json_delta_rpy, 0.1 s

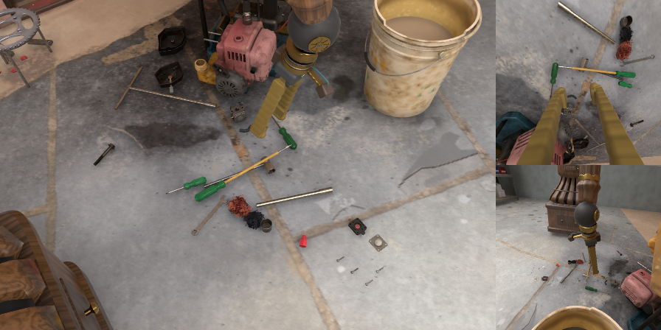R 828 274 145, -15 24 -96, -96 -26 9, 56. Camera 432 -293 983, 28 48 -83, 83 -56 -5

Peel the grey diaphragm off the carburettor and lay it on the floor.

{"arm": {"position": {"x": 2.0, "y": 13.2, "z": -6.7}, "rotation": {"roll": 0.2, "pitch": 1.7, "yaw": -3.9}}}
